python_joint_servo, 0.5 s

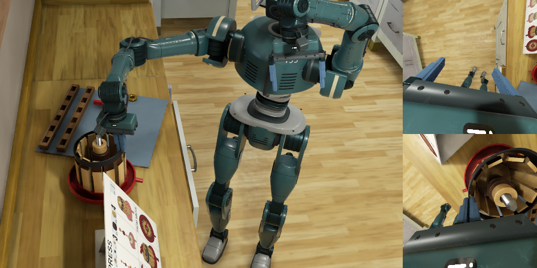R joints 94 47 -83 66 -86 100 10, 558 -346 1146, -1 10 -99, 16 -98 -10, 3. L joints 153 3 -128 53 -46 111 -138, 459 126 1472, 18 29 -94, 20 -95 -26, 110. Torso joints 502. Base. Camera 1561 210 2239, -71 -21 -67, -35 93 7
right.servo_j([1.646, 0.823, -1.441, 1.148, -1.499, 1.738, 0.182])
right.gripper.move(0.003)
left.servo_j([2.670, 0.060, -2.238, 0.929, -0.803, 1.943, -2.417])
left.gripper.move(0.110)
torso.move(0.502)
base.move(0.000, 0.000, 0.000)

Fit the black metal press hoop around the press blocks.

right.servo_j([1.633, 0.826, -1.443, 1.156, -1.504, 1.723, 0.185])
right.gripper.move(0.000)
left.servo_j([2.671, 0.061, -2.238, 0.931, -0.803, 1.943, -2.416])
